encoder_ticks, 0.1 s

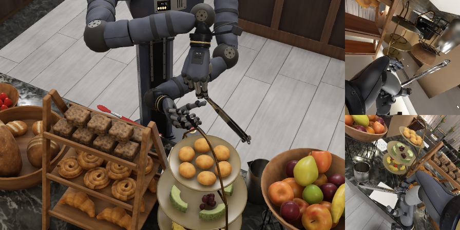R joints 94 17 -76 90 -125 107 -83, 600 -45 336, 5 9 -99, 85 -53 0, 2, tips 15 35 124, 23 53 125, 8 52 122, -10 43 56, -22 42 51. L joints 52 -10 -88 64 -60 -96 -13, 595 -50 251, 46 74 49, -85 53 0, 66, tips 15 -6 125, 21 -87 126, 4 -88 125, -12 -88 122, -27 -89 109. Torso joints 783. Camera 1524 -438 1249, -67 22 -71, 30 95 1
3115,2239,1181,3069,626,3260,1100,2,15,35,124,23,53,125,8,52,122,-10,43,56,-22,42,51,2641,1934,1049,2780,1368,952,1904,66,15,-6,125,21,-87,126,4,-88,125,-12,-88,122,-27,-89,109,783

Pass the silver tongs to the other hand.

3115,2240,1182,3070,626,3260,1101,0,16,57,115,21,42,120,6,43,117,-10,42,56,-21,41,51,2644,1932,1055,2774,1367,949,1914,55,15,-14,125,21,-79,126,4,-80,125,-12,-80,122,-27,-82,109,783
